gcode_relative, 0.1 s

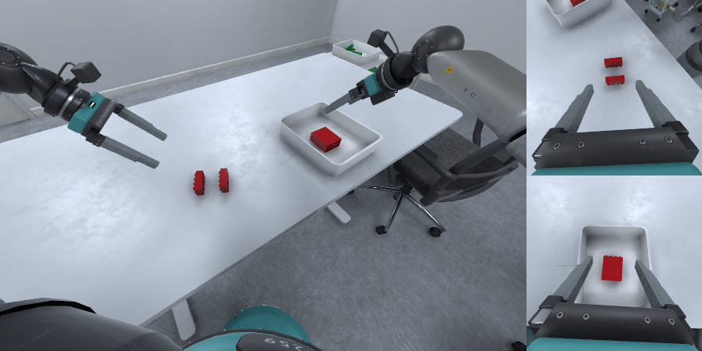R 622 -92 156, 47 44 -76, 68 -73 0, 80. L 357 317 153, 20 -61 -77, -95 -32 0, 80. Camera 85 16 454, 62 13 -77, 21 -98 0

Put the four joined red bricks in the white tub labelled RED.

T1 G91 G1 X-0.6 Y-1.7 Z2.6
